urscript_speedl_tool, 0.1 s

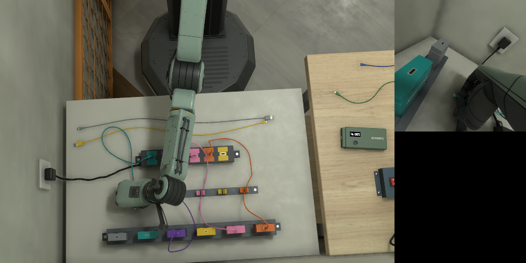R -195 1415 55, -1 100 -5, -100 0 9, 0, tips 22 46 128, 25 64 130, 8 54 76, -15 56 120. Base. Camera 2269, 0 98 20, 100 0 0

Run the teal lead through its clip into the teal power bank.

speedl(in_tool([0.000, -0.003, 0.017, 0.00, 0.00, 0.00]), a=5)
rq_move(255)
set_thumb([0.000, 0.000, 0.000])
set_index([0.000, 0.000, 0.000])
set_middle([0.000, 0.000, 0.000])
set_ring([0.000, 0.000, 0.000])
set_base([0.000, 0.000, 0.00])
